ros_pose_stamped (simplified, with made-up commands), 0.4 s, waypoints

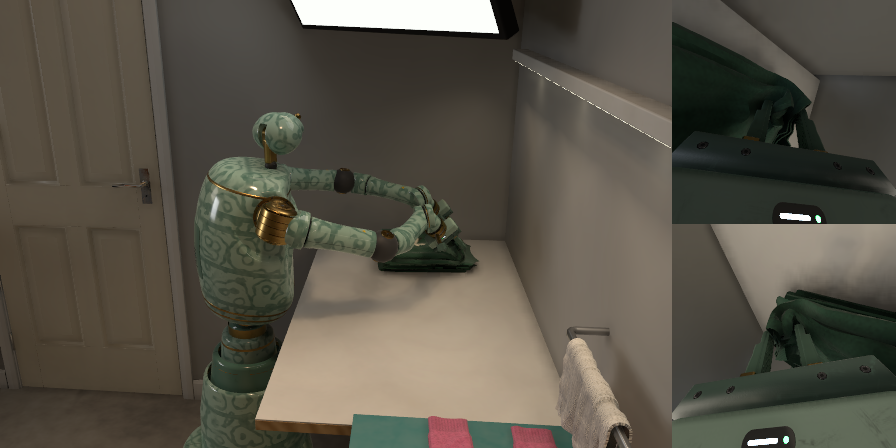R 730 15 904, 68 24 -69, -73 15 -67, 31. L 778 217 904, 68 24 -69, 73 -17 66, 33. Base. Camera -57 -1899 1708, 18 93 -33, 98 -19 -1
right_pose: {position: {x: 0.7298, y: 0.0148, z: 0.9045}, orientation: {x: -0.633, y: 0.667, z: -0.161, w: 0.359}}
right_gripper: {position: 0.0309}
left_pose: {position: {x: 0.7780, y: 0.2169, z: 0.9043}, orientation: {x: 0.674, y: 0.626, z: 0.359, w: 0.158}}
left_gripper: {position: 0.0334}
base: {forward: 0.0000, left: 0.0000, turn_left: 0.000}

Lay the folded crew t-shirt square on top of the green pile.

right_pose: {position: {x: 0.7375, y: 0.0135, z: 0.9030}, orientation: {x: -0.633, y: 0.666, z: -0.162, w: 0.360}}
left_pose: {position: {x: 0.7854, y: 0.2150, z: 0.9044}, orientation: {x: 0.673, y: 0.626, z: 0.361, w: 0.160}}
